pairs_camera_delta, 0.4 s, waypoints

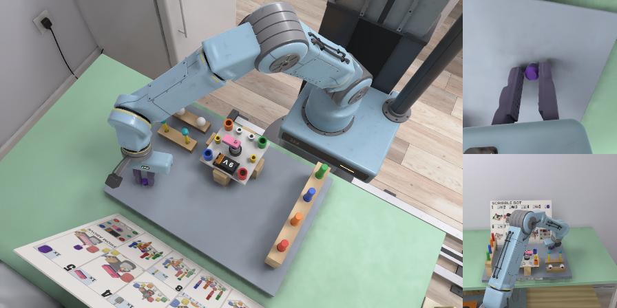R -222 62 859, -9 72 69, -98 -17 5, 20. Camera 852, 1 -41 -91

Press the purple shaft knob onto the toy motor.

position x=+0 y=+0 z=-1 rotation rx=+0.1 ry=+0.4 rz=+0.3 grip=-20
